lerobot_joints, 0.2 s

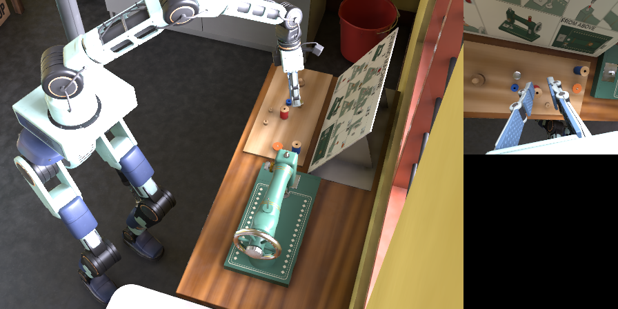R joints -51 57 14 68 -31 57 30, 418 516 111, 22 -7 -97, 69 -69 21, 31. Torso joints 359. Base. Camera 1134 -585 1547, -40 45 -80, 76 65 -2
{"j1.pos": -51.0, "j2.pos": 56.6, "j3.pos": 14.3, "j4.pos": 67.9, "j5.pos": -30.5, "j6.pos": 56.9, "j7.pos": 30.0, "grip.pos": 22, "t1.pos": 359.4, "forward.pos": 0.0, "left.pos": 0.0, "turn_left.pos": 0.0}

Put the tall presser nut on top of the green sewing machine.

{"j1.pos": -49.0, "j2.pos": 62.2, "j3.pos": 18.0, "j4.pos": 56.6, "j5.pos": -24.4, "j6.pos": 63.3, "j7.pos": 28.0, "grip.pos": 22, "t1.pos": 359.4, "forward.pos": 0.1, "left.pos": -0.1, "turn_left.pos": 0.0}
